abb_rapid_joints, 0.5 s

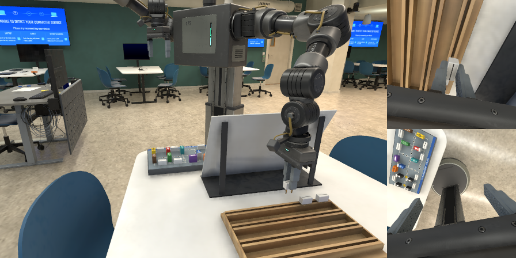R joints 119 14 -80 143 -76 30 -135, 300 -99 455, 0 0 -100, 0 -100 0, 110. L joints 81 66 -120 76 -52 5 -112, 434 609 112, 1 1 -100, -57 -82 -1, 16. Torso joints 835. Base. Camera 1064 794 479, -71 -63 -32, -66 75 0
T_ROB_R: MoveAbsJ [118.8,14.4,-80.0,143.4,-75.6,29.7,-134.5], vmax, fine, tool0;
T_ROB_R: g_MoveTo 110.0;
T_ROB_L: MoveAbsJ [81.1,66.2,-120.0,75.5,-51.7,4.9,-112.4], vmax, fine, tool0;
T_ROB_L: g_MoveTo 16.0;
Set_torso [834.8];
Set_base [0.0,0.0,0.0];

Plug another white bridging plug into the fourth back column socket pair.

T_ROB_R: MoveAbsJ [118.7,14.4,-80.1,143.6,-75.6,29.5,-134.4], vmax, fine, tool0;
T_ROB_L: MoveAbsJ [93.2,59.8,-115.2,73.6,-69.8,7.0,-95.5], vmax, fine, tool0;
T_ROB_L: g_MoveTo 0.0;
Set_torso [835.9];
Set_base [0.1,0.0,0.0];
